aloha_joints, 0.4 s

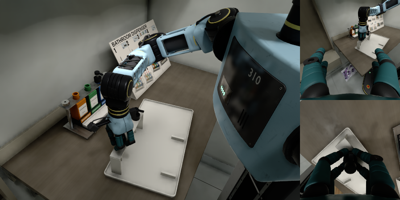R joints 52 40 -71 119 62 -97 133, 374 -109 982, 0 0 -100, 49 -87 0, 6, tips 19 -10 130, 19 12 131, -19 12 130, -19 -12 130. L joints -28 33 51 130 -63 91 -149, 326 284 1178, 37 -85 -37, -93 -37 -8, 112, tips 19 66 131, 19 -66 131, -19 -66 131, -19 66 131. Torso joints 821. Base. Camera 337 321 1506, -9 -77 -63, -100 7 5
[-0.483, 0.577, 0.888, 2.276, -1.100, 1.581, -2.608, 1.00, 0.019, 0.066, 0.131, 0.019, -0.066, 0.131, -0.019, -0.066, 0.131, -0.019, 0.066, 0.131, 0.908, 0.698, -1.235, 2.075, 1.076, -1.696, 2.318, 0.05, 0.019, -0.010, 0.130, 0.019, 0.012, 0.131, -0.019, 0.012, 0.130, -0.019, -0.012, 0.130, 0.821, 0.000, 0.000, 0.000]

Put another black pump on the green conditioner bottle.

[-0.483, 0.577, 0.888, 2.276, -1.100, 1.581, -2.608, 1.00, 0.019, 0.066, 0.131, 0.019, -0.066, 0.131, -0.019, -0.066, 0.131, -0.019, 0.066, 0.131, 1.134, 0.711, -1.162, 2.145, 1.347, -1.833, 2.361, 0.00, 0.019, -0.001, 0.127, 0.019, -0.005, 0.123, -0.019, -0.003, 0.124, -0.019, 0.004, 0.123, 0.821, 0.000, 0.000, 0.000]
